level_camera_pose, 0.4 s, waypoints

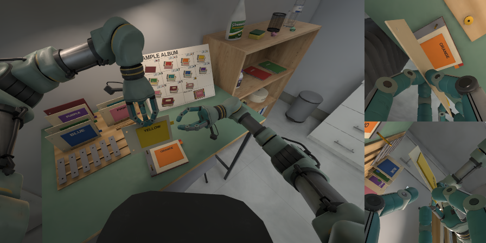R -3 406 366, -92 0 -39, 10 -97 -24, 22, tips 0 -19 146, 16 9 147, -16 10 147. L -118 348 326, 9 97 -21, -39 23 89, 0, tips 0 8 146, 6 -4 146, -6 -4 146. Base. Camera 558, 0 73 68, 100 0 0
R499601342408500461510403476022t500500500i500500500m500500500 L470587332509597479461523589000t500500500i500500500m500500500 B500500500

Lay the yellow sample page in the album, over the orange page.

R487601335408499461510403479022 L470587332509597479461523589019t500479487i476515480m524515480
